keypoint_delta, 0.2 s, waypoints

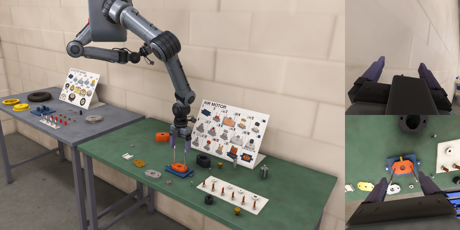R 50 659 1293, 0 100 0, 78 0 -62, 82. L -61 195 1888, 84 -51 17, 20 0 -98, 94. Base. Camera 1640, 1 35 94, 100 -2 0

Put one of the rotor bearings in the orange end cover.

R499476497501501500501499500 L500500500500500499500500499 B500500500
